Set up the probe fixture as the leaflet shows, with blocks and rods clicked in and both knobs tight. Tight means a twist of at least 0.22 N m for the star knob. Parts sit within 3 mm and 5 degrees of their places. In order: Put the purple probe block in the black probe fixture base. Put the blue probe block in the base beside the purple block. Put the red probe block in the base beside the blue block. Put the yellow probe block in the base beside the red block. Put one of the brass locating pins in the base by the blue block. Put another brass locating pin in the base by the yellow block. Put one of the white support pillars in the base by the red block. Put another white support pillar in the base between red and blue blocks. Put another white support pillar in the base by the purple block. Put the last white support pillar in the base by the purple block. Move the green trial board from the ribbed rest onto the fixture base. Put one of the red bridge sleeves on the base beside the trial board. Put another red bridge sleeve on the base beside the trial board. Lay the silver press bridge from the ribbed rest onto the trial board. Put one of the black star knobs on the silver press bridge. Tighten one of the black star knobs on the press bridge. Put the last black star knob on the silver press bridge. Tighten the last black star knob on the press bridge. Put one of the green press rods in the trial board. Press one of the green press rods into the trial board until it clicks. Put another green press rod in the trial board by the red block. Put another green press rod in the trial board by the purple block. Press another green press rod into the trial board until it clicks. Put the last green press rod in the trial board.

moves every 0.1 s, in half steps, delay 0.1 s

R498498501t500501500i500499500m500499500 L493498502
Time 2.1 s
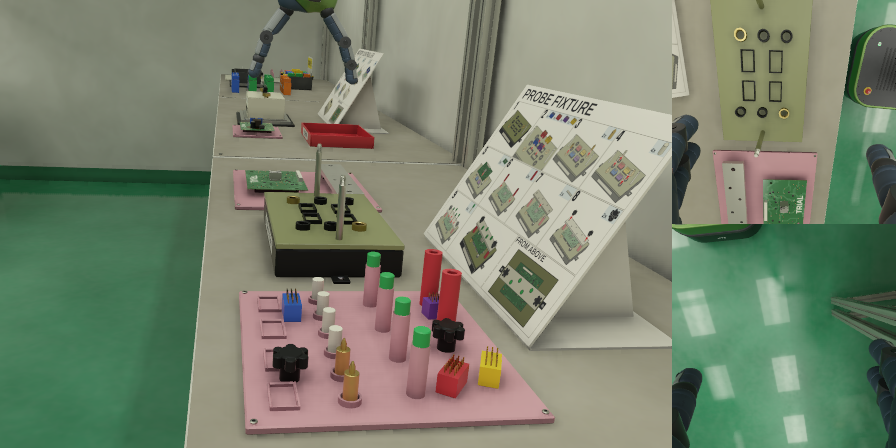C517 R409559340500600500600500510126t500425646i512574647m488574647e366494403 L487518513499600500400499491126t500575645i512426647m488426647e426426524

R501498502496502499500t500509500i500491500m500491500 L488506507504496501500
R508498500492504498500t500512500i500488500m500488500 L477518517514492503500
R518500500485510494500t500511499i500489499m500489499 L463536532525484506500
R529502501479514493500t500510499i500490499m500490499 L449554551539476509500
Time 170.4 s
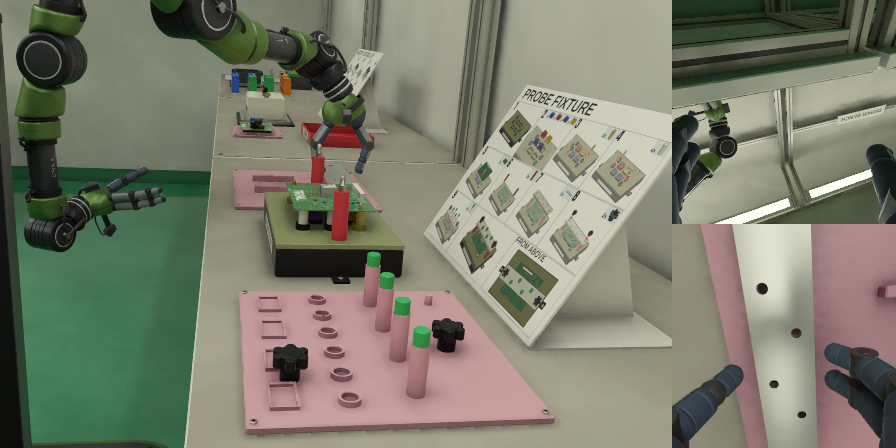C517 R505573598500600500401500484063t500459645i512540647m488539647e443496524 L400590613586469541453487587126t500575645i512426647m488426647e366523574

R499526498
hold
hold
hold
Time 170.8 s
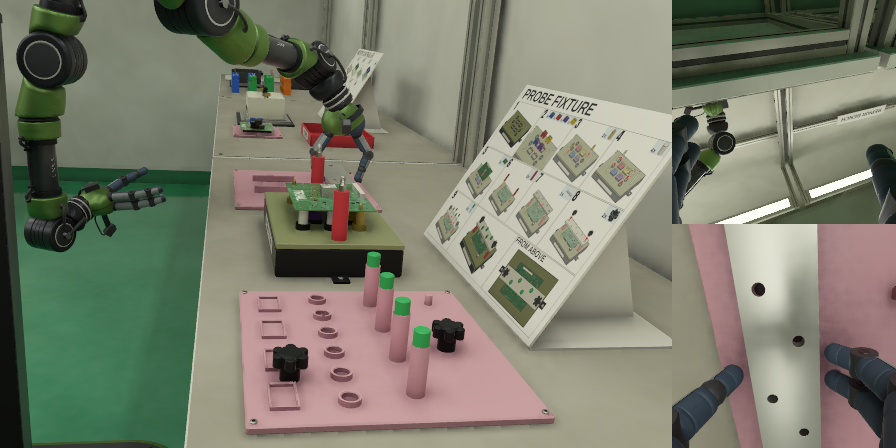C517 R505576598500600500401500484063t500459645i512540647m488539647e444495525 L400590613586469541453487587126t500575645i512426647m488426647e366523574

hold
Rt500508500i500492500m500492500
Rt500512500i500488500m500488500
Rt500502500i500498500m500498500
Rt500507499i500494499m500494499
Rt500515496i500488497m500488497
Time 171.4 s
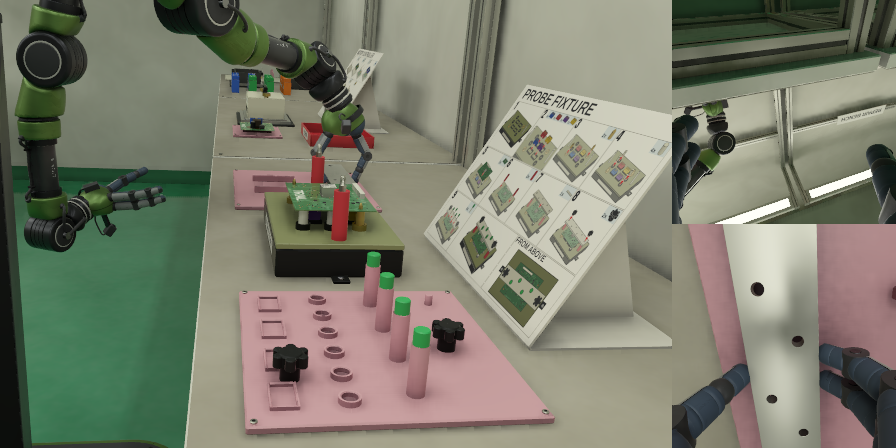C517 R505576598500600500401500484050t500466645i512534647m488533647e444495525 L400590613586469541453487587126t500575645i512426647m488426647e366523574

Rt500522494i500483496m500483496
R497492495
R496478489t500522494i500482496m500482496
R496460472
R496446448
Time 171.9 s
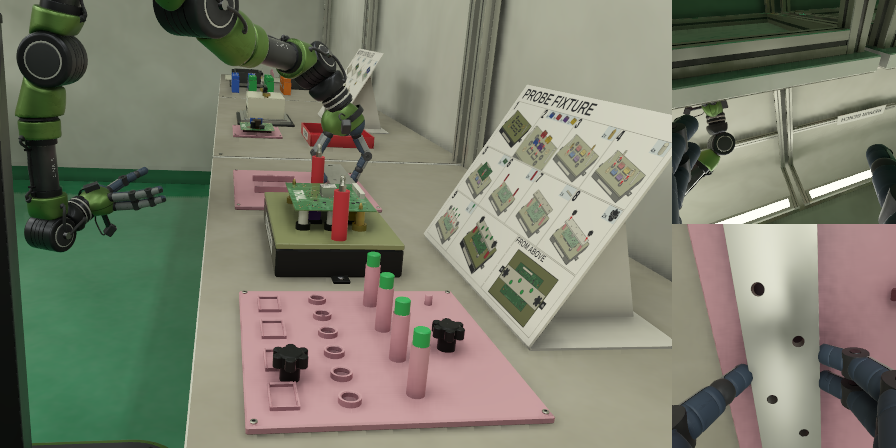C517 R505574597500600500401500484048t500468645i512533646m488533646e442498522 L400590613586469541453487587126t500575645i512426647m488426647e366523574

R493438424
R492426405
R490420395
R491420393
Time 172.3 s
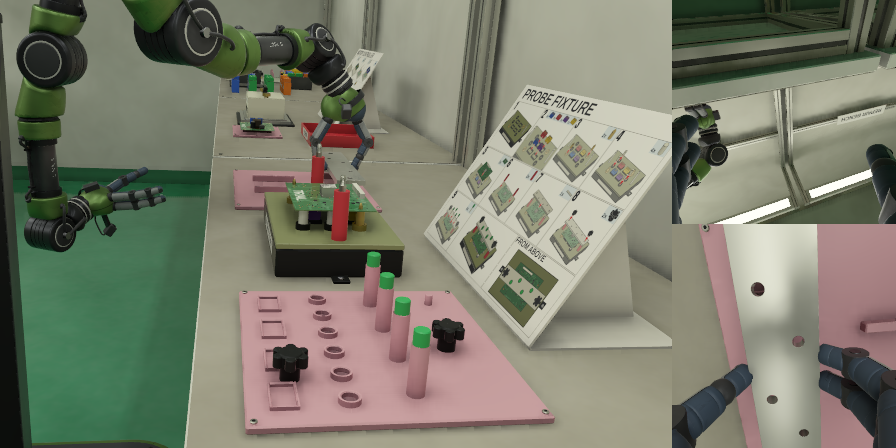C517 R504562583500600501401500484048t500468645i512533646m488533646e437510508 L400590613586469541453486587126t500575645i512426647m488426647e366523574

R489422390
R491422391
R491424391
R490428387
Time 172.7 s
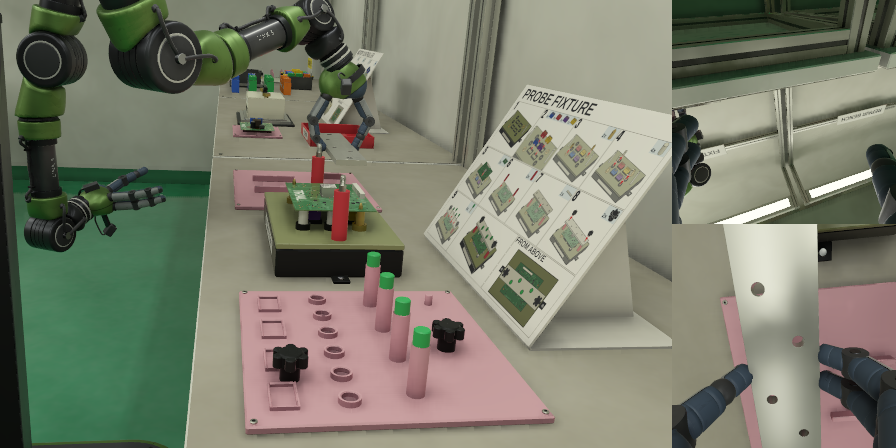C517 R503551567500600501401500484048t500468645i512533646m488533646e432517497 L400590613586469541453487587126t500575645i512426647m488426647e366523574

R489440382
R491456376498502500500
R490472372
R490486368
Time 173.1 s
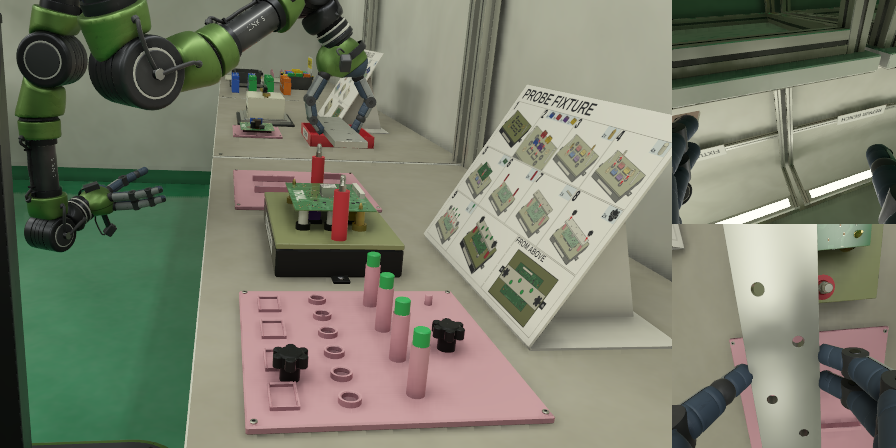C517 R501542547500600501401501484048t500468645i512533646m488533646e427521486 L400590613586469541453487587126t500575645i512426647m488426647e366523574

R489494368
R489498368
R489500374
R490504380
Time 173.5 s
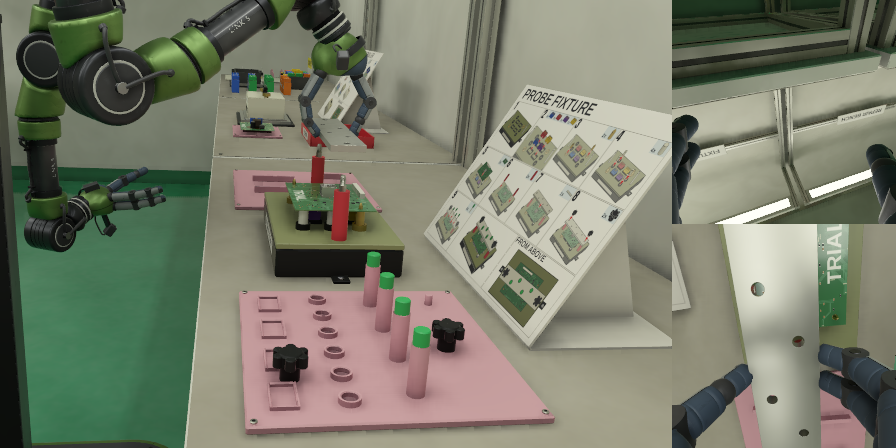C517 R500541524500600501401501484048t500468645i512533646m488533646e419525475 L400590613586469541453486587126t500575645i512426647m488426647e366523574

R491504399
R492506420
R494502449
R496502474
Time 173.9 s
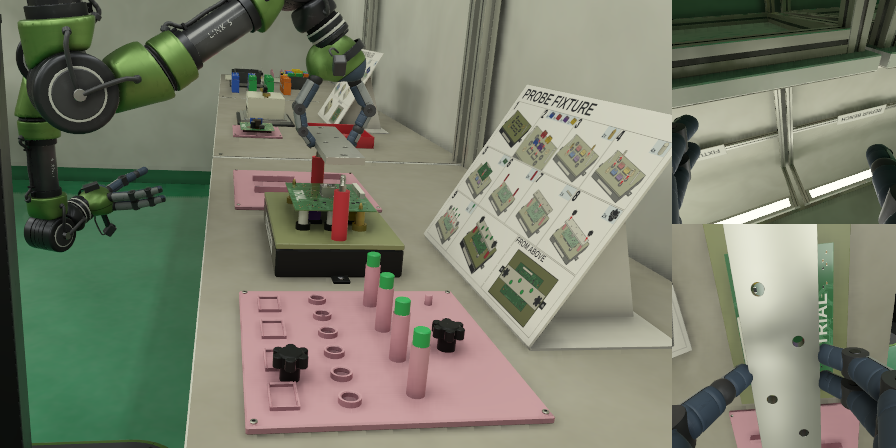C517 R499542508500600501401500484048t500468645i512533646m488533646e413526469 L400590612586469541453486587126t500575645i512426647m488426647e366523574

hold
R499498498
hold
hold
hold
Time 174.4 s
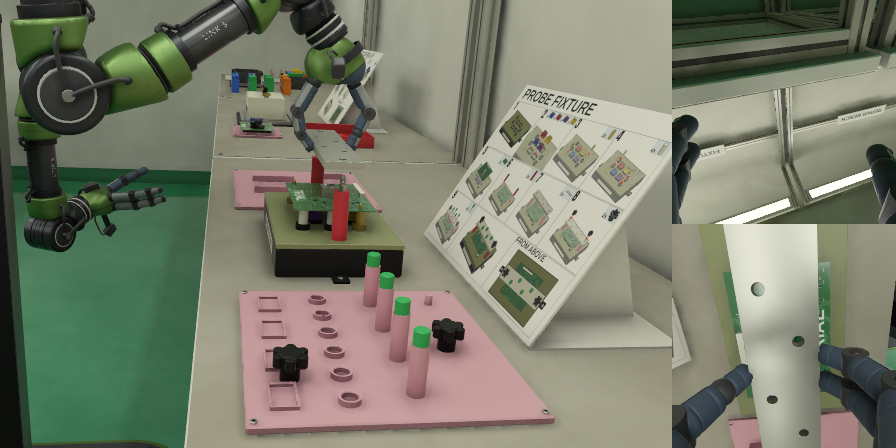C517 R499543506500600500401500484048t500468645i512533646m488533646e412526468 L400590613586469541453486587126t500575645i512426647m488426647e366523574

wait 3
R498498500
R500504502500500502500
R500508502
R501510502500498502500
R501510502
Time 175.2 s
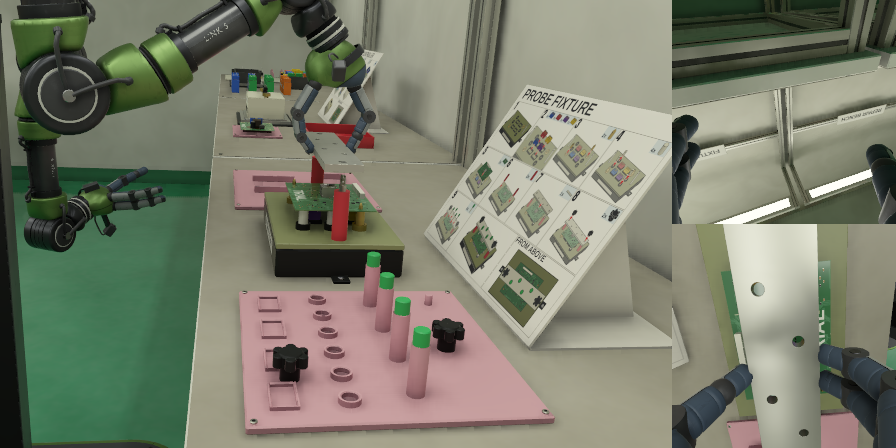C517 R499544506499600500401499484048t500468645i512533646m488533646e413526469 L400590613586469541453486587126t500575645i512426647m488426647e366523574

R500510500
R498510500
R498510500
R498510500
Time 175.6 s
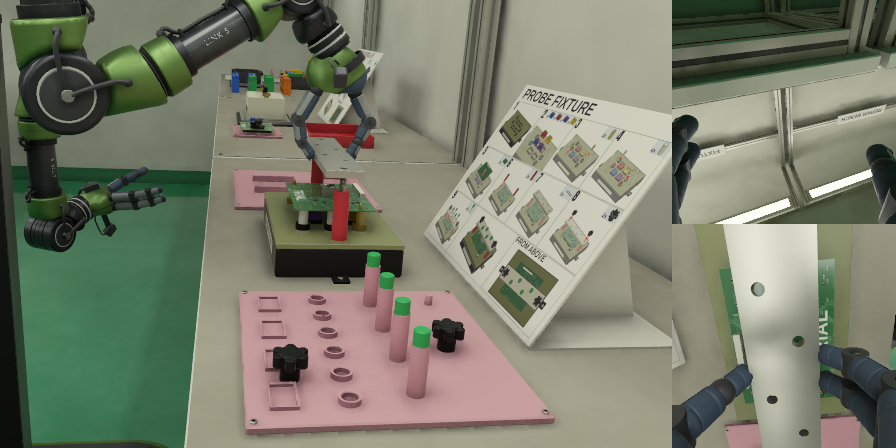C517 R499546506499600500401499484048t500468645i512533646m488533646e412526468 L400590613586469541453486587126t500575645i512426647m488426647e366523574

R498510500
R498510500
R498510500
R498510500
